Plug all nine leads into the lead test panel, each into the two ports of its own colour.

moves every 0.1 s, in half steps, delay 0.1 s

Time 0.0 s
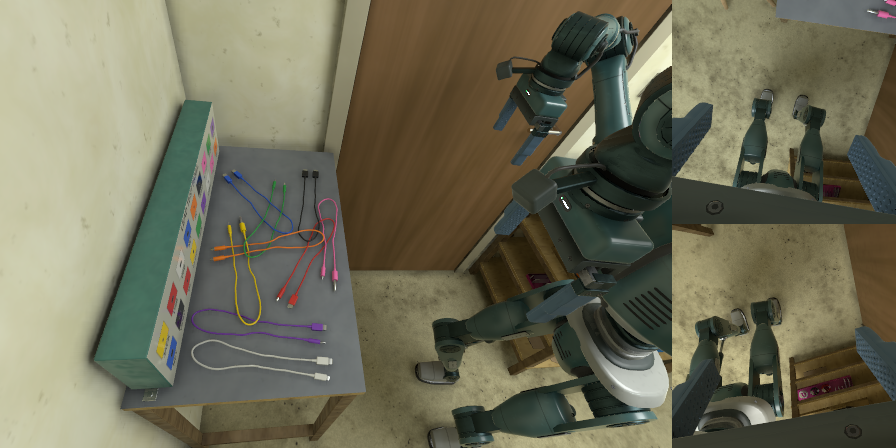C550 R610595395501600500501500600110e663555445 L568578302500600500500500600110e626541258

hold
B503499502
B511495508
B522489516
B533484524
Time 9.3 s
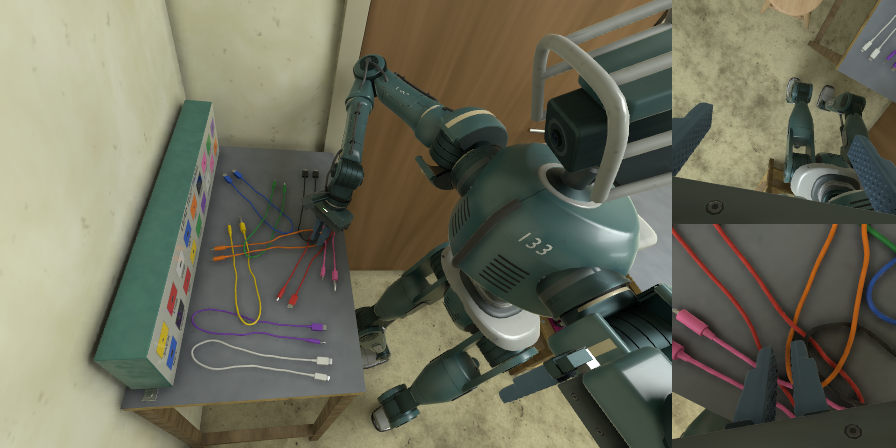C550 R515680382478595479433501574013e541602463 L558578253500600500466500594110e621554228

R500524498500500500500e492512494 L500500500
R500518500
hold
R500510502500500500487
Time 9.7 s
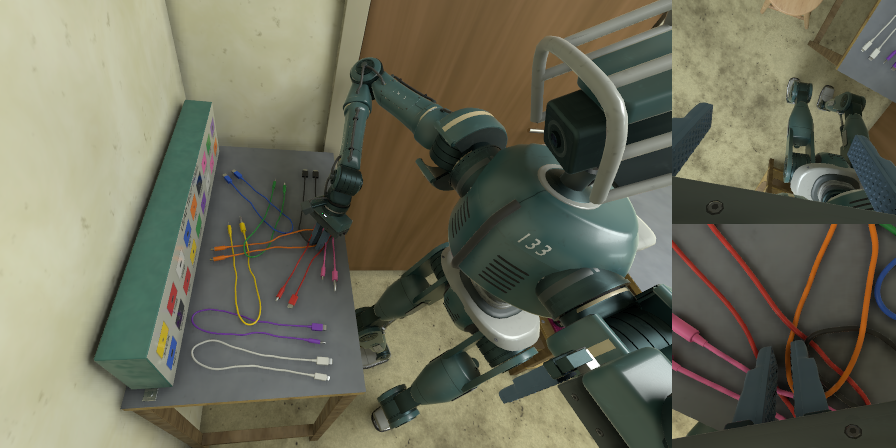C550 R515684382477595479434500575013e539604462 L558578253500600500466500594110e621555228

hold
hold
R504508496
hold
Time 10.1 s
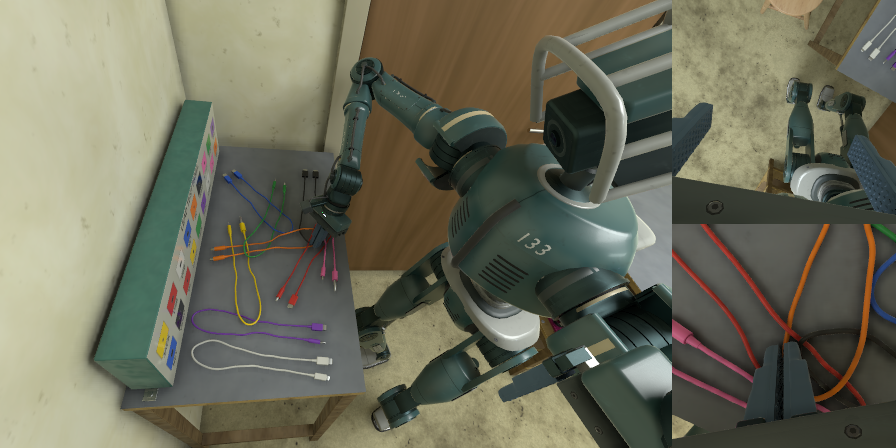C550 R515684383476595480434499575003e540604462 L558578254500600500466500594110e621555228

hold
hold
R502478496496500494500
R498444496
R488414497
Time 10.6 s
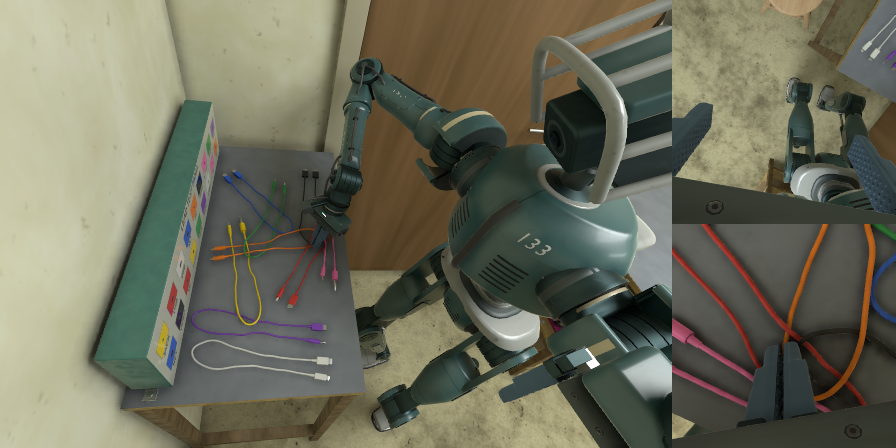C550 R515683382478595480434501575002e540603462 L558578253500600500466500594110e621555228

R486402501
R484396501500502500500
R482396503500506500500
R480398503502510502500
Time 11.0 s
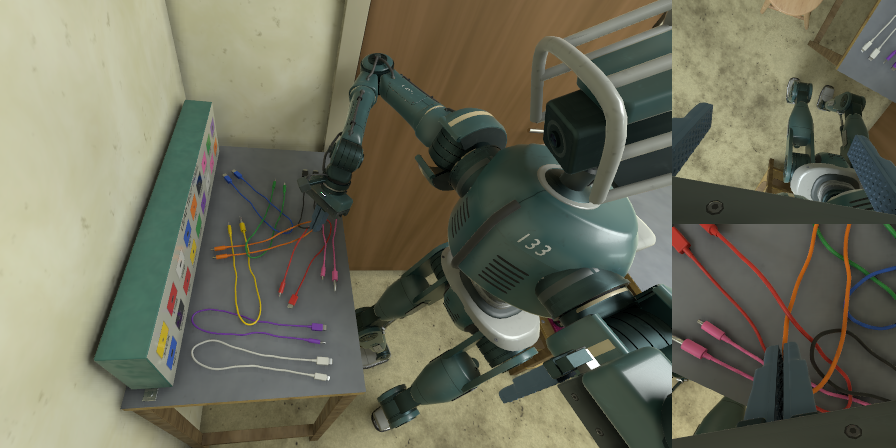C550 R513663382479595478434502575002e545601465 L558578253500600500466500594110e621555228

R480398505502514502500
R478398503502516500500
R478398503500516500500e483466485
R478398505500516500500
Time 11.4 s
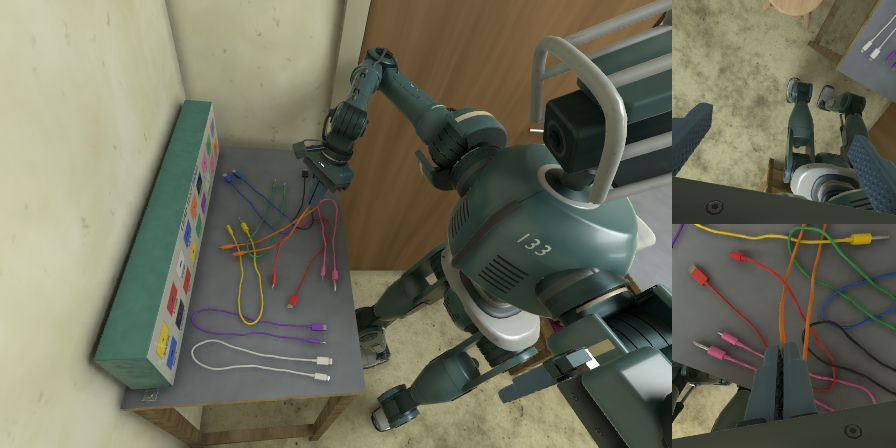C550 R509642383476595481441501581002e544597464 L558578253500600500466500594110e621555228

R476398505502516500500
R476400505502516500500
R476400505500514500500
R478402505500514500500
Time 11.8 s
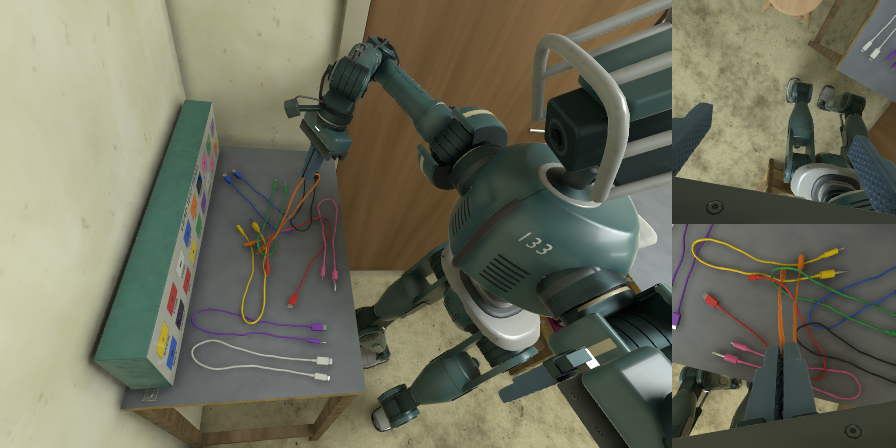C550 R504620384475596485450501587002e539589460 L558578253500600500466500594110e621554228

R478406505500512500500e483456475
R482420503
R486440503502504502500
R492468502
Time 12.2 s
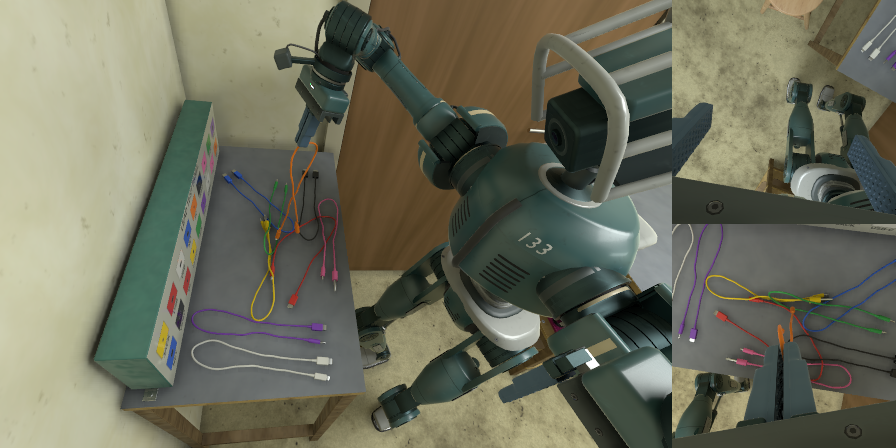C550 R500601385474596486457501590002e536581456 L558578253500600500466500594110e621554228

hold
hold
hold
hold
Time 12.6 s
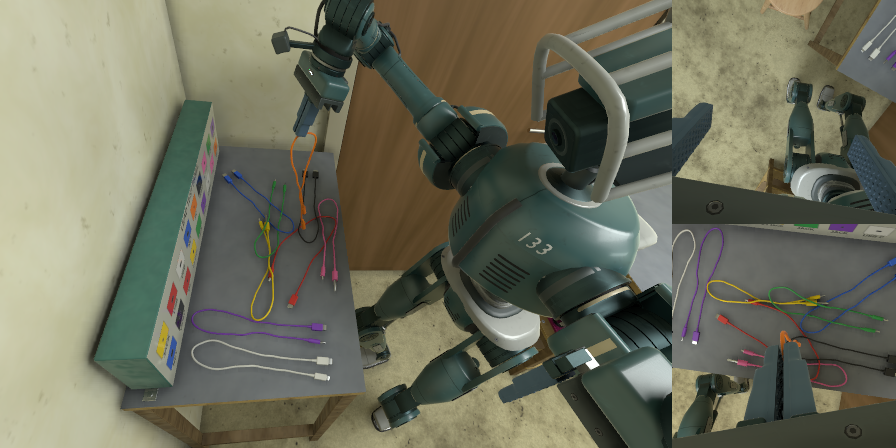C550 R499597385473595487458500591002e535579454 L558578253500600500466500594110e621554228

hold
hold
hold
hold
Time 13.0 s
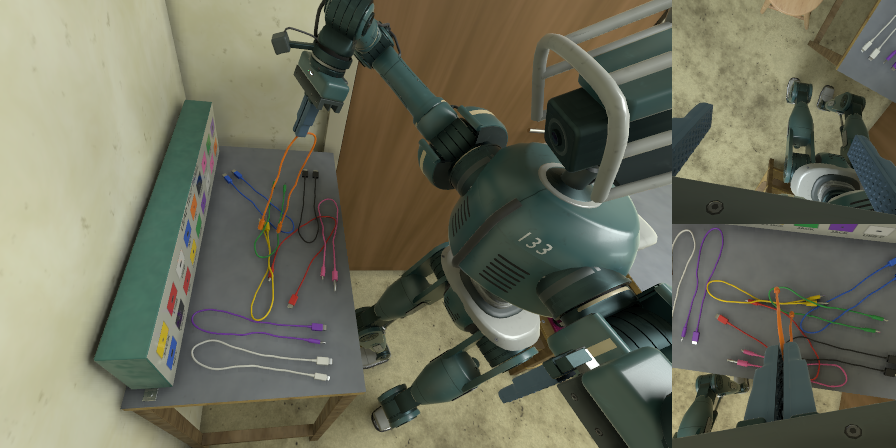C550 R499597385473595487458500591002e535579454 L558578253500600500466500594110e621554228

hold
hold
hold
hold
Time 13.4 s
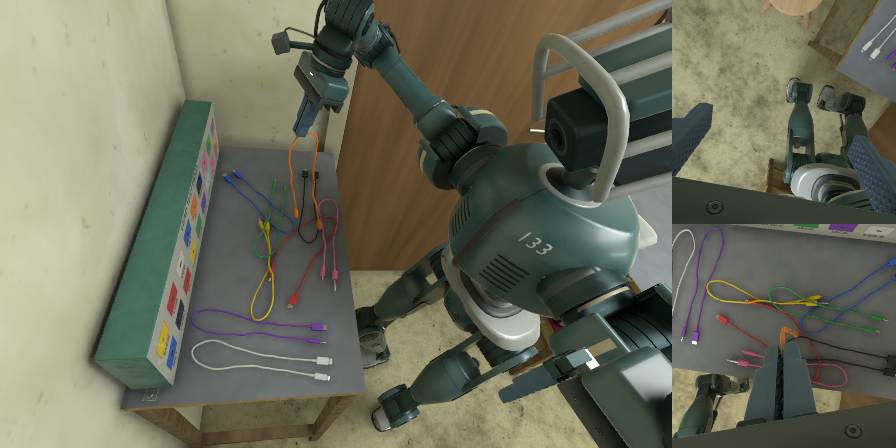C550 R499597385473595487458500591002e535579454 L558578253500600500466500594110e621554228

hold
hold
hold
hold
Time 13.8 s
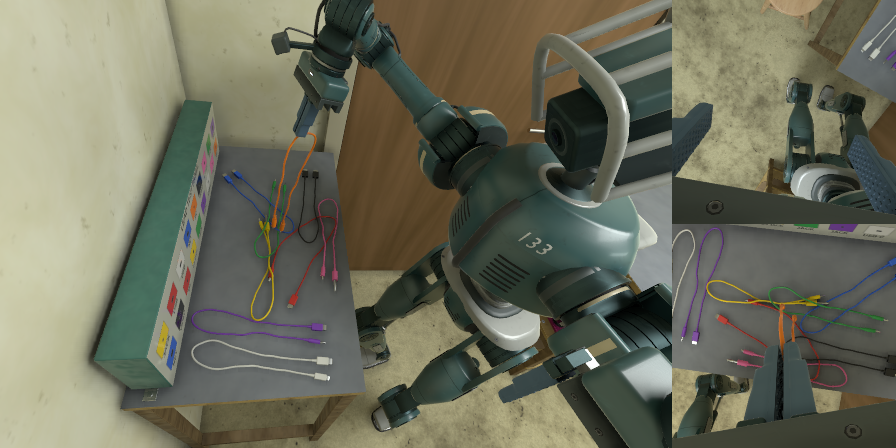C550 R499597385473595487458500591002e535579454 L558578253500600500466500594110e621554228

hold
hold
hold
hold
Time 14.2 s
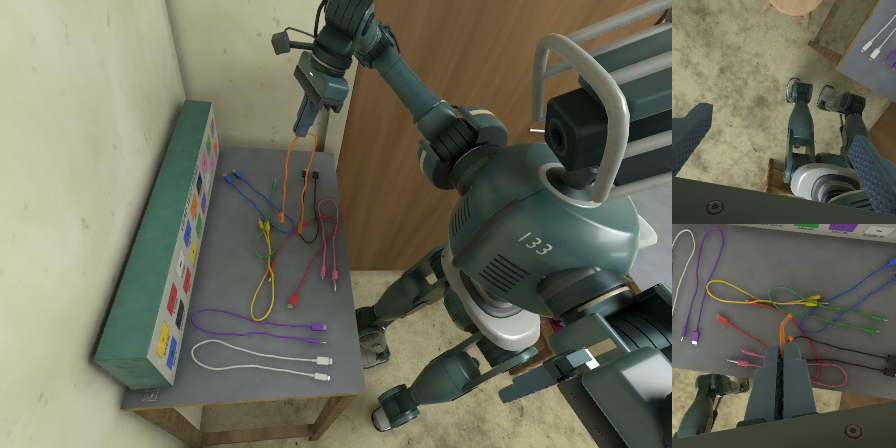C550 R499597385473595487458500591002e535579454 L558578253500600500466500594110e621554228

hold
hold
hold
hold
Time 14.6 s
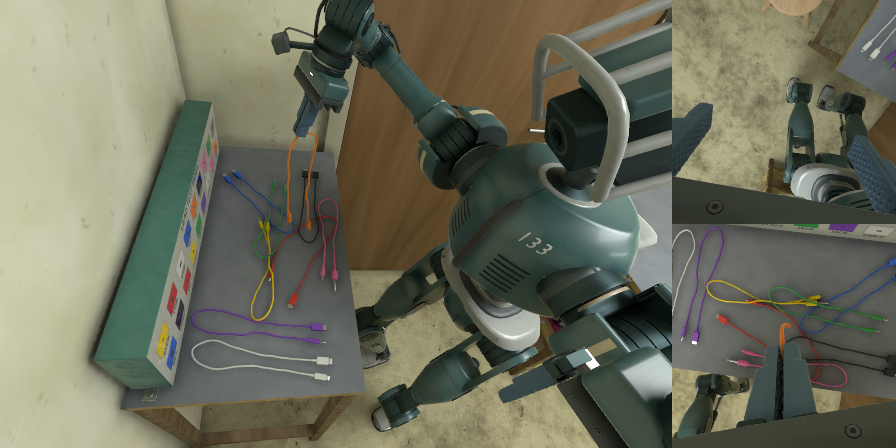C550 R499597385473595487458500591002e535579454 L558578253500600500466500594110e621554228

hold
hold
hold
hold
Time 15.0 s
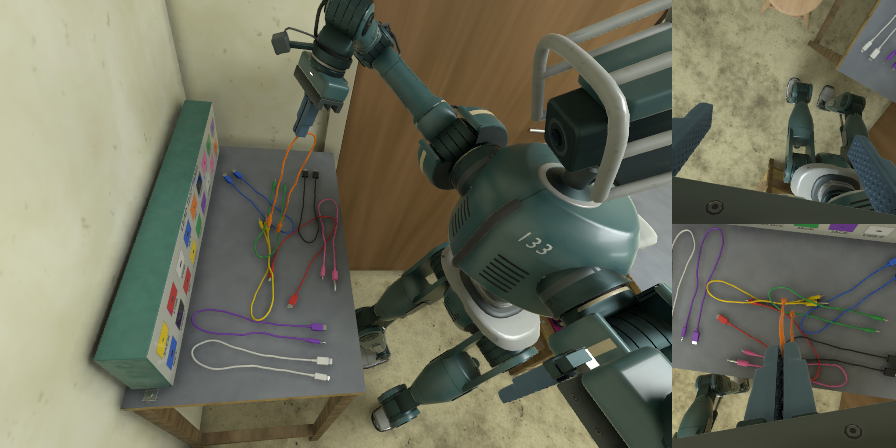C550 R499597385473595487458500591002e535579454 L558578253500600500466500594110e621554228

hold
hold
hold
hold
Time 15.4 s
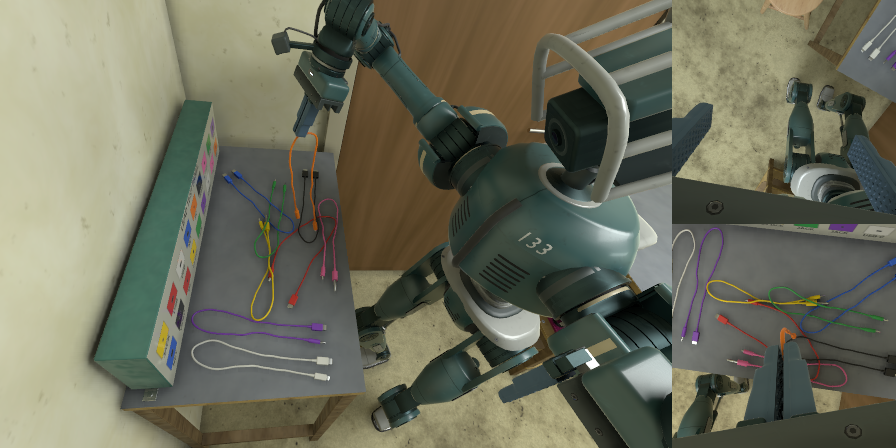C550 R499597385473595487458500591002e535579454 L558578253500600500466500594110e621554228

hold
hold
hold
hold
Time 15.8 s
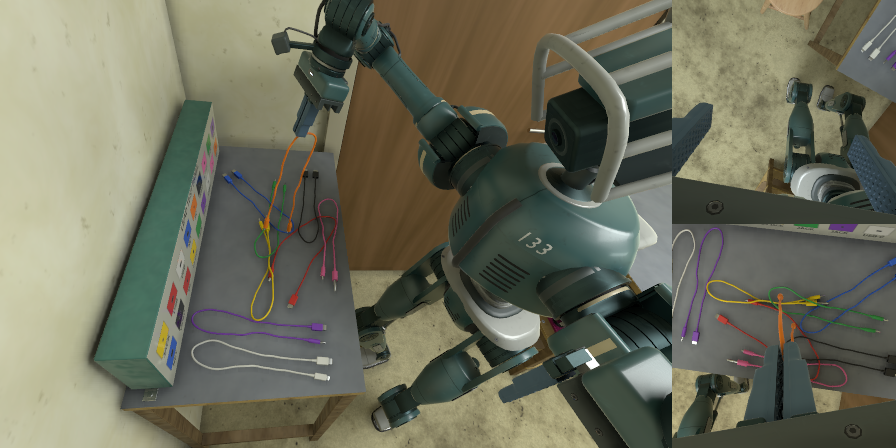C550 R499597385473595487458500591002e535579454 L558578253500600500466500594110e621554228

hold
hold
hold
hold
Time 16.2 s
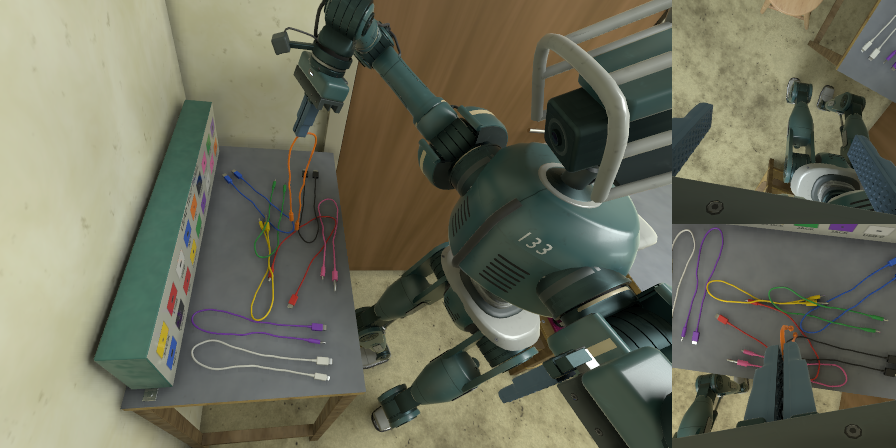C550 R499597385473595487458500591002e535579454 L558578253500600500466500594110e621554228

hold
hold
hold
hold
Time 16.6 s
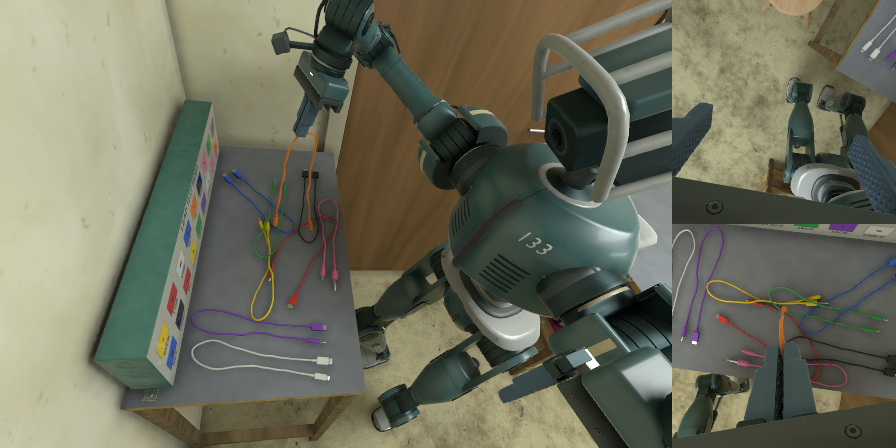C550 R499597385473595487458500591002e535579454 L558578253500600500466500594110e621554228

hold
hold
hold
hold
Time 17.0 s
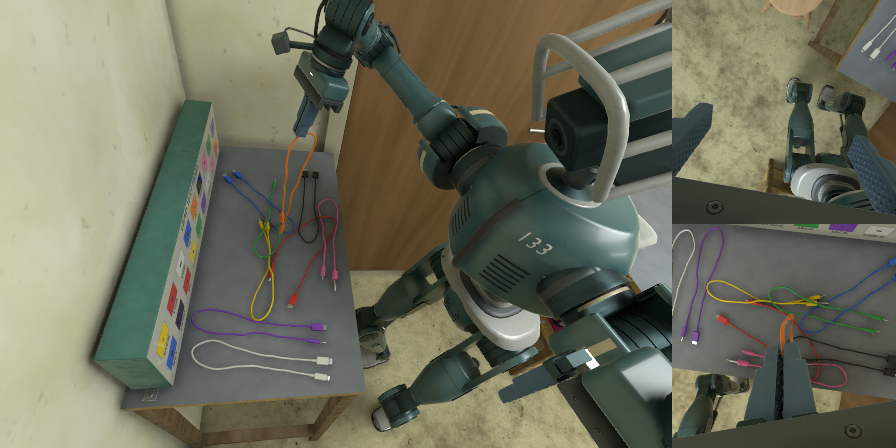C550 R499597385473595487458500591002e535579454 L558578253500600500466500594110e621554228

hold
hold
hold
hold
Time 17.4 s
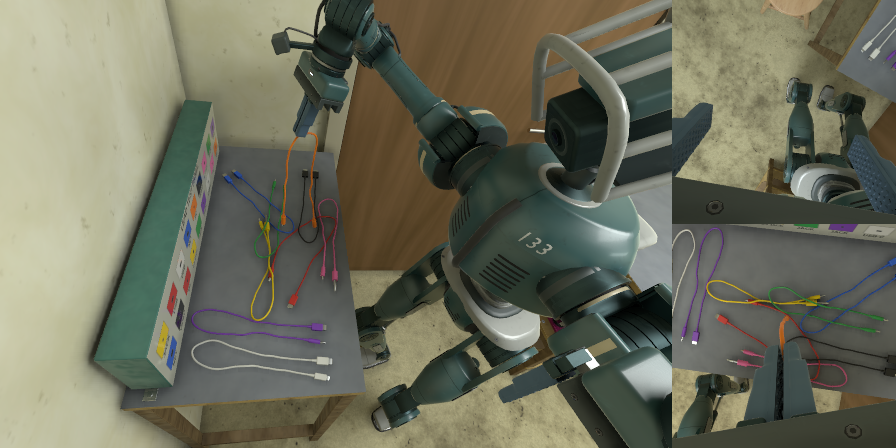C550 R499597385473595487458500591002e535579454 L558578253500600500466500594110e621554228

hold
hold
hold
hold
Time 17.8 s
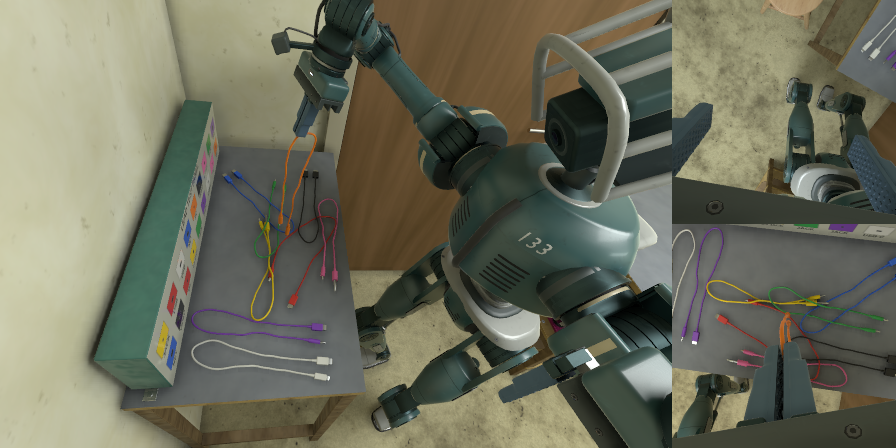C550 R499597385473595487458500591002e535579454 L558578253500600500466500594110e621554228

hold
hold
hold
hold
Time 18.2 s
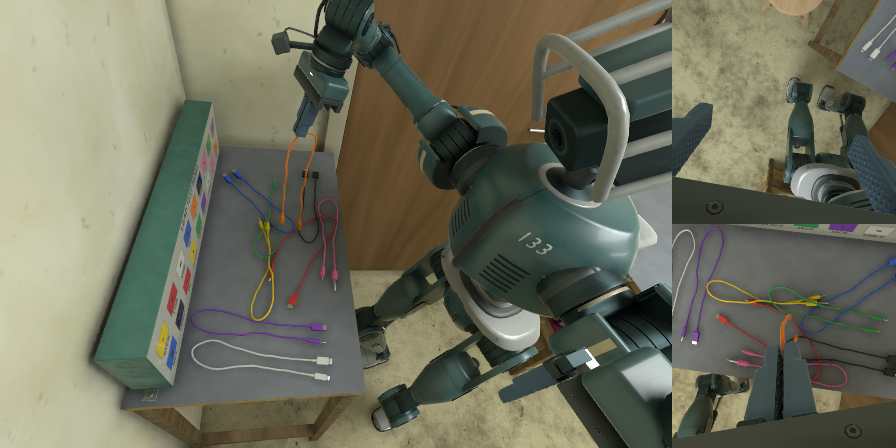C550 R499597385473595487458500591002e535579454 L558578253500600500466500594110e621554228

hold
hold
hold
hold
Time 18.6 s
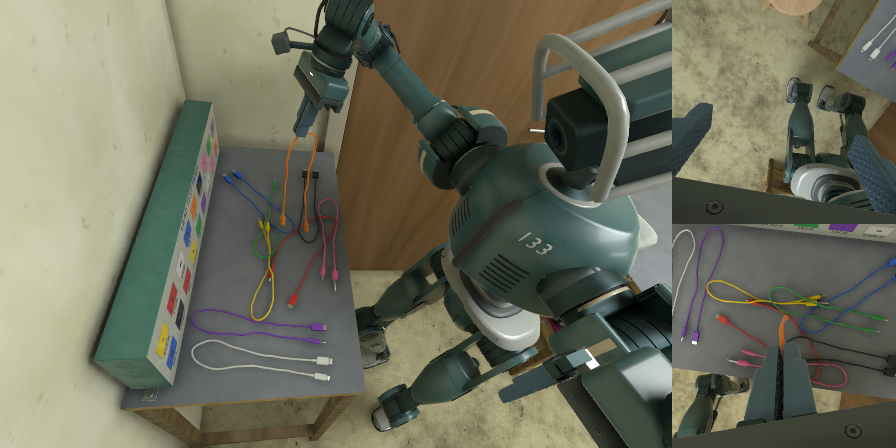C550 R499597385473595487458500591002e535579454 L558578253500600500466500594110e621554228

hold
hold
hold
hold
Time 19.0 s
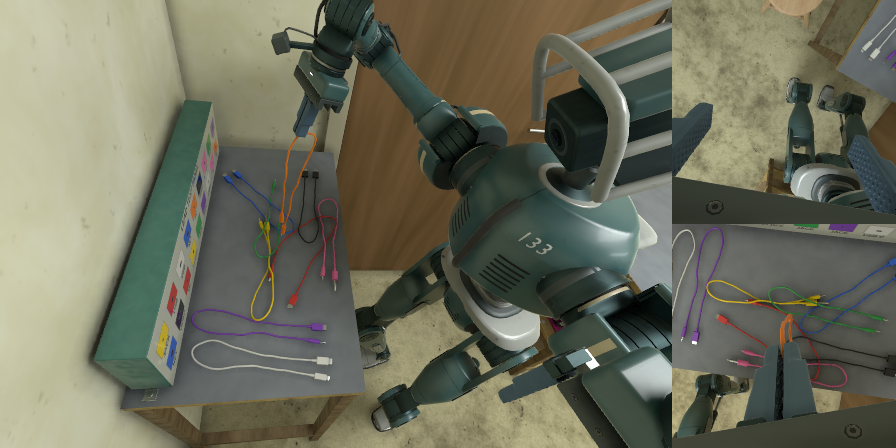C550 R499597385473595487458500591002e535579454 L558578253500600500466500594110e621554228

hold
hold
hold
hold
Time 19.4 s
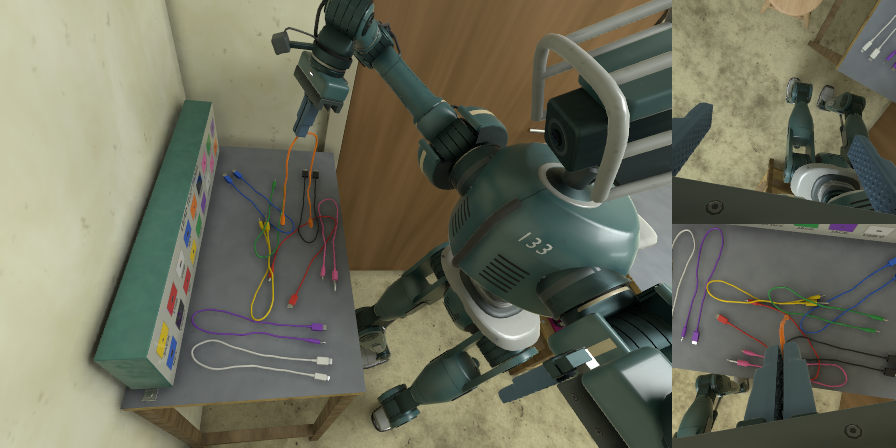C550 R499597385473595487458500591002e535579454 L558578253500600500466500594110e621554228

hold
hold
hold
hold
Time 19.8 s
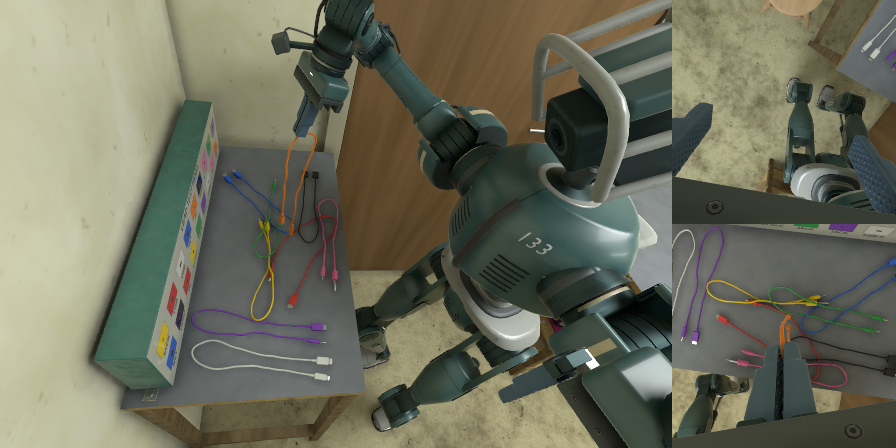C550 R499597385473595487458500591002e535579454 L558578253500600500466500594110e621554228

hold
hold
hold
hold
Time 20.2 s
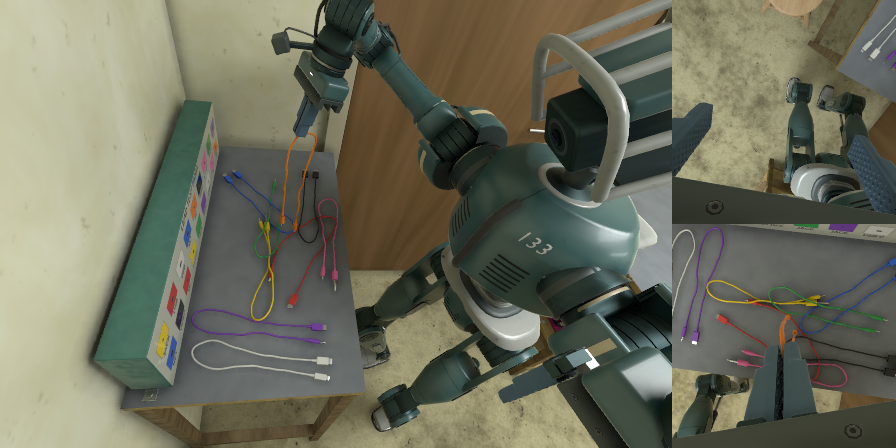C550 R499597385473595487458500591002e535579454 L558578253500600500466500594110e621554228

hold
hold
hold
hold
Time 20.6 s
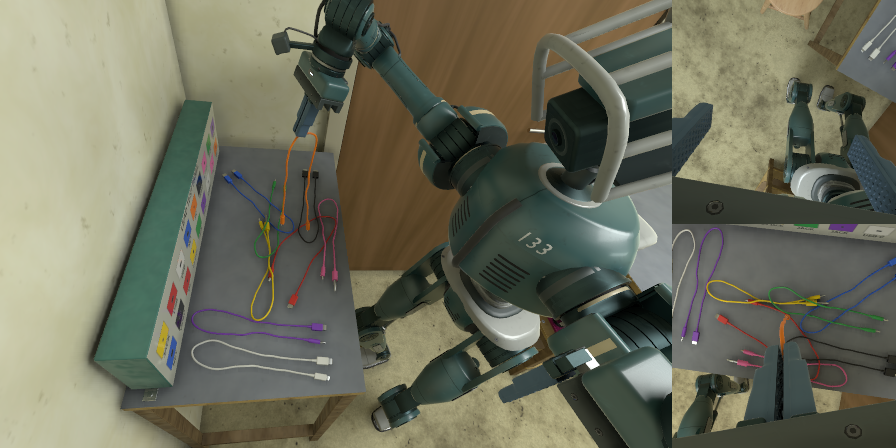C550 R499597385473595487458500591002e535579454 L558578253500600500466500594110e621554228

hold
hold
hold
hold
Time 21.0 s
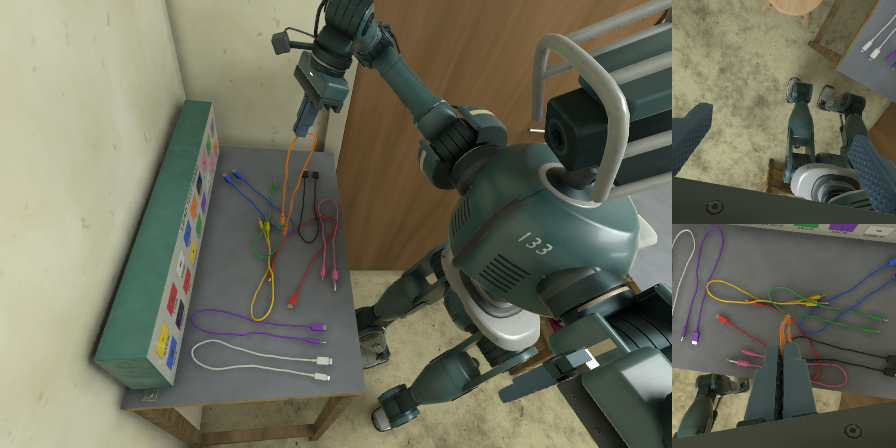C550 R499597385473595487458500591002e535579454 L558578253500600500466500594110e621554228

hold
R484500527498504498500
R465500554498512498500
R449500581498524500500
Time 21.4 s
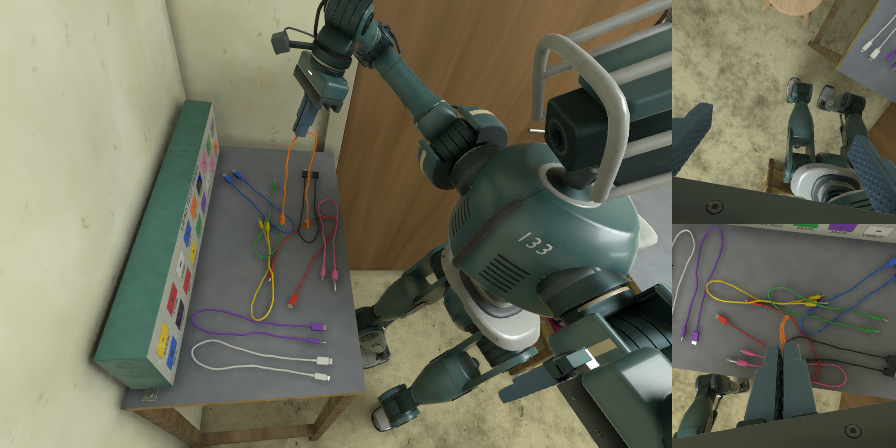C550 R498597387473595487458501591002e536580455 L558578253500600500466500594110e621554228

R443500593500534500500
R438500601502542500500
R436502601502550500500
R438502603502556500500e508504506
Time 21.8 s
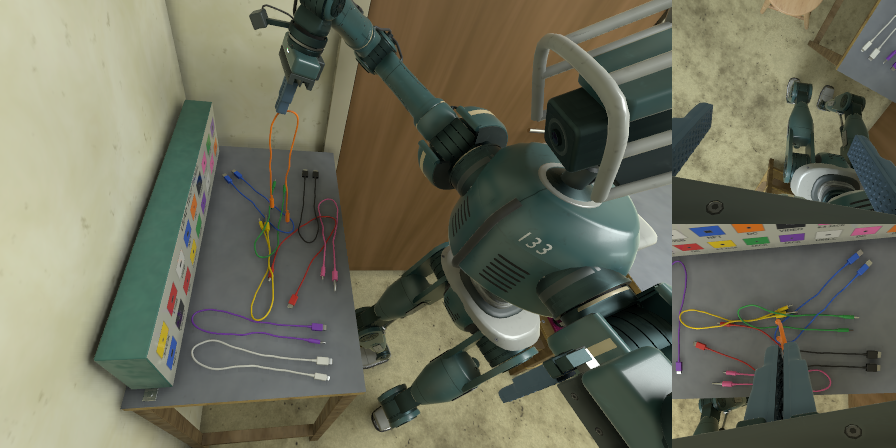C550 R486597405472596492479502598002e539585459 L558578253500600500466500594110e621554228

R438502603502558500500e504498502
R438500603502560502500e498496498
R440500601502560502500e494492494
R440502601502556502500
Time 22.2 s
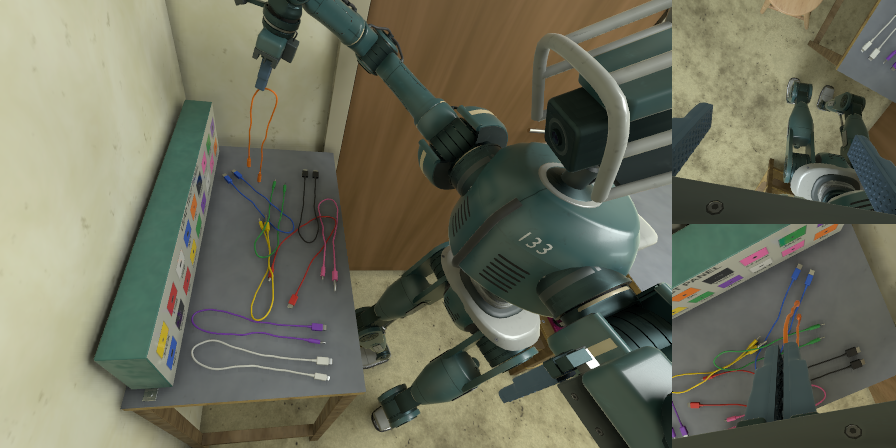C550 R473598426472596504520502598002e540585460 L558578253500600500466500594110e621554228

R440504601502552502500
R440508601502546500500
R444514599502538500500
R459532594502526502500
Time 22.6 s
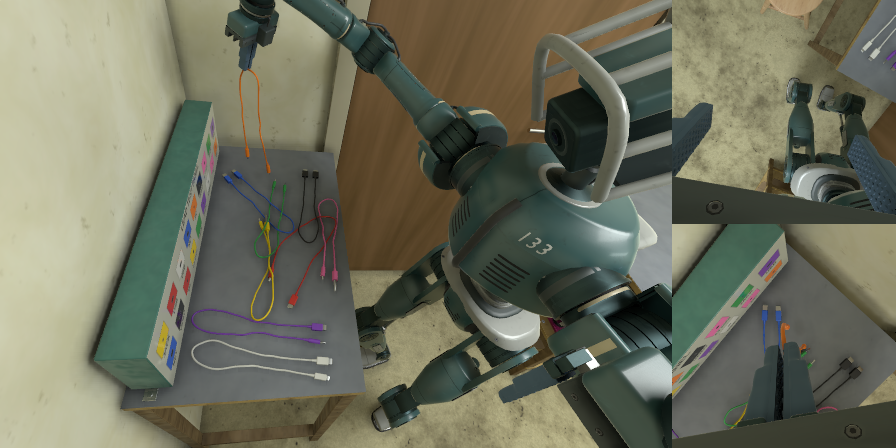C550 R461599447476596514554501584002e537583457 L558578253500600500466500594110e621554228

R479554583502516502500
R513576557
R542588528502502502500
R561592511
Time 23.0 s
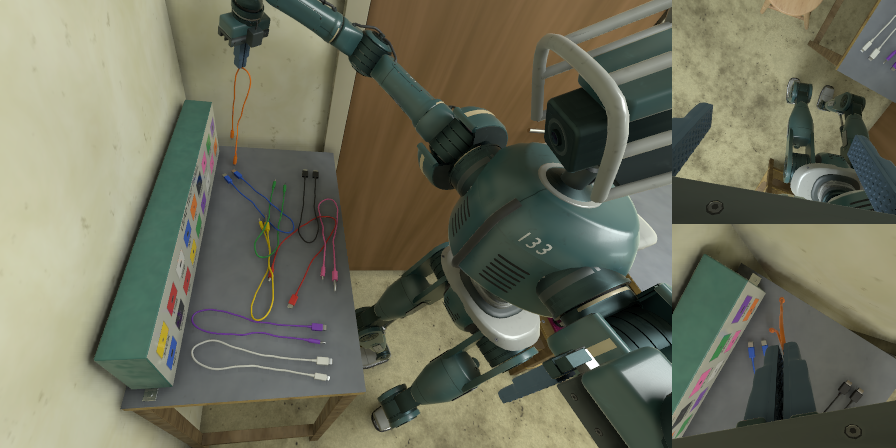C550 R457610464478596518565500576002e537587458 L558578253500600500466500594110e621554228

R570588508
R572588506
R574588506
R576586508e585550527
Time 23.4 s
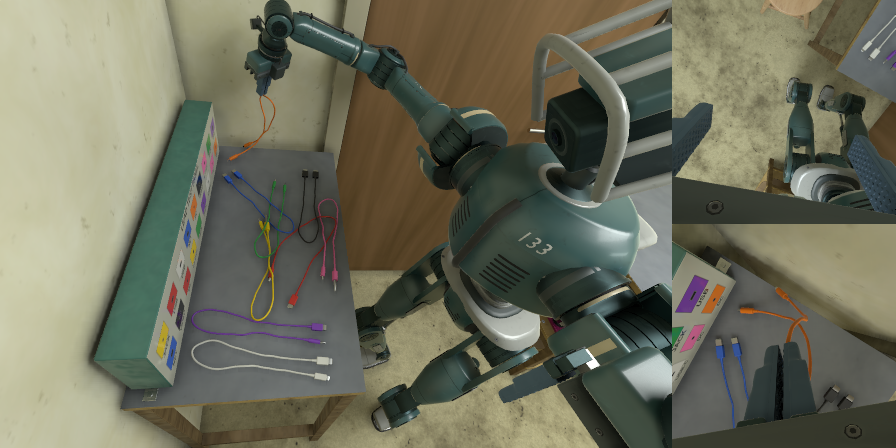C550 R471629466477596519566501575002e553599469 L558578253500600500466500594110e621554228

R576584508500498500500e583552521
R576584506e585550515
R578586506e586544509
R578586508e584540503
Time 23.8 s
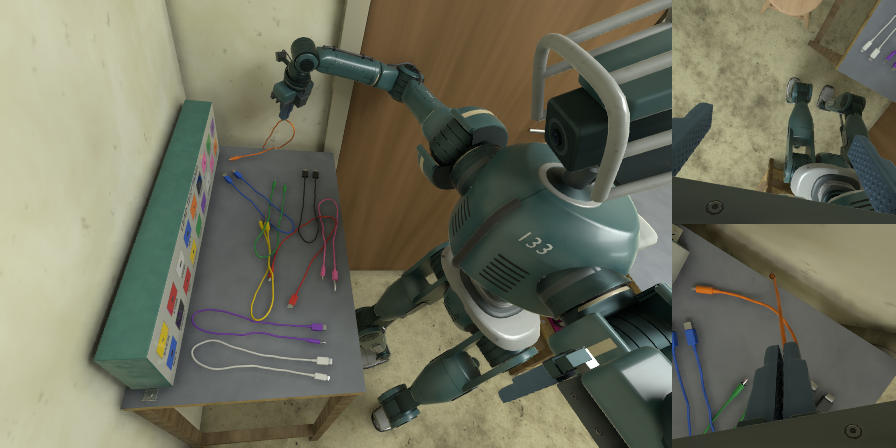C550 R486647467477595519565501576002e570610474 L558578253500600500466500594110e621554228

R576586508
R576586508
R576584508
R574582508e579520486
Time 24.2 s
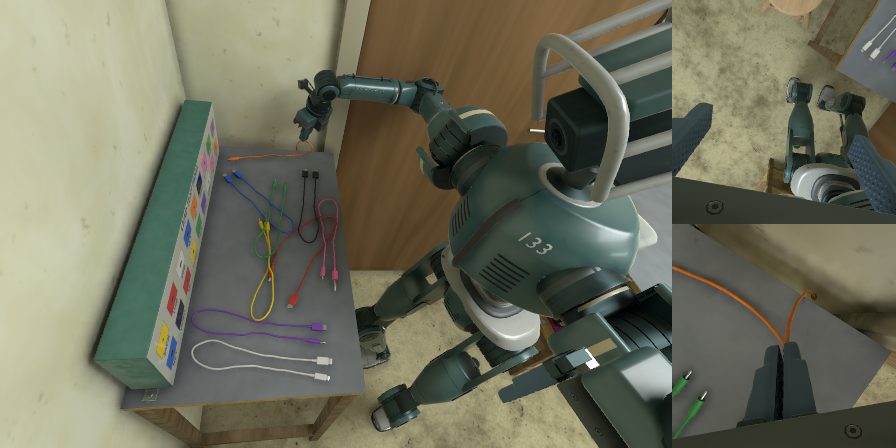C550 R502665469477596519565501576002e588617474 L558578253500600500466500594110e621554228

R568574508e571524482
R556560505
R542544502500500500514
R522526501
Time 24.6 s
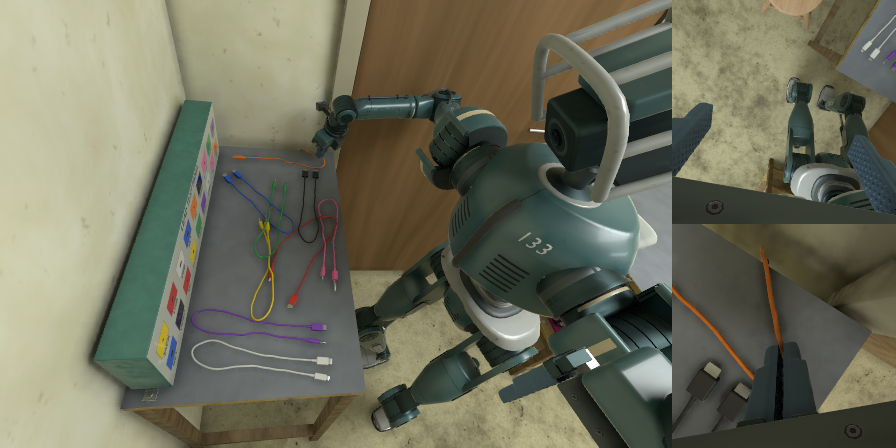C550 R516680470477596519565501576002e602621470 L558578253500600500466500594110e621554228

hold
hold
R500494500500500500504
R496466496
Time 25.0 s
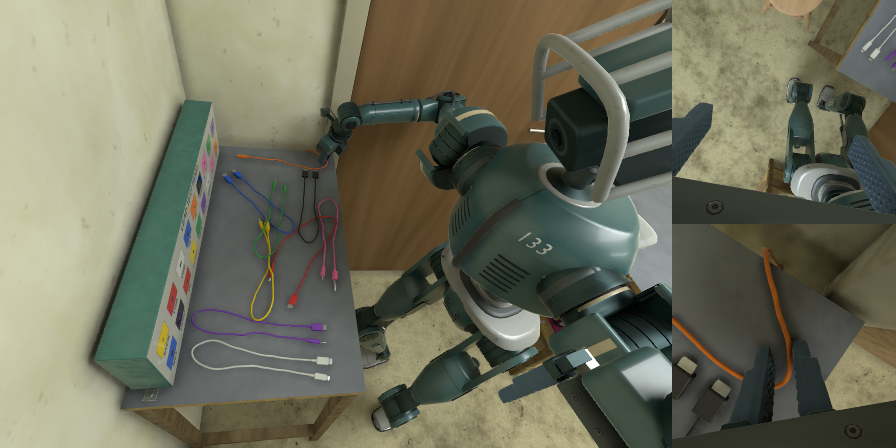C550 R519684470477595519565501576016e605621470 L558578253500600500466500594110e621554228

R493440490
R492450492
Re496504500
R500498500
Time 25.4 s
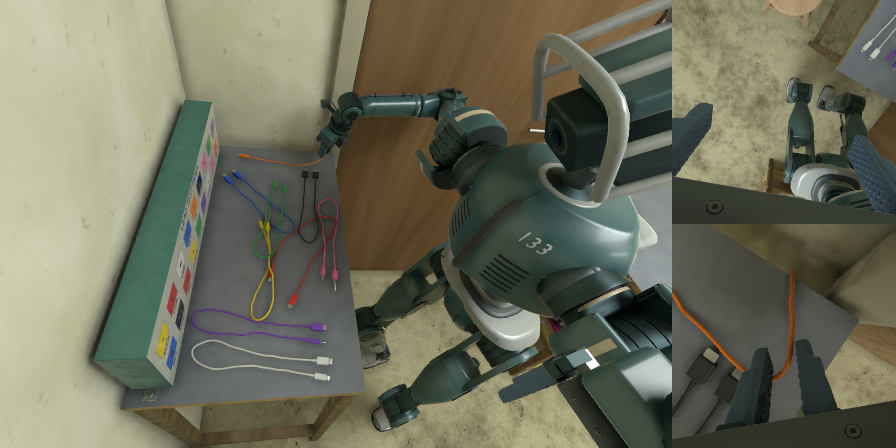C550 R518675469477595519565501576020e604619470 L558578253500600500466500594110e621554228

hold
hold
hold
hold
